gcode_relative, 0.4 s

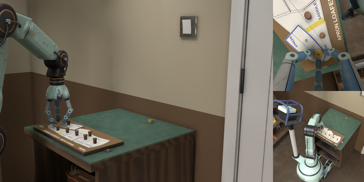R 332 134 42, 1 0 -100, -59 81 0, 30, tips 0 -23 147, 20 11 146, -20 11 147. Base. Camera -320 -1043 414, 67 72 -19, 73 -68 0

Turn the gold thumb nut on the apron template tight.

G91 G1 X0.2 Y-0.2 Z-3.1 A-0.2 B0.2 C51.3 S29.7
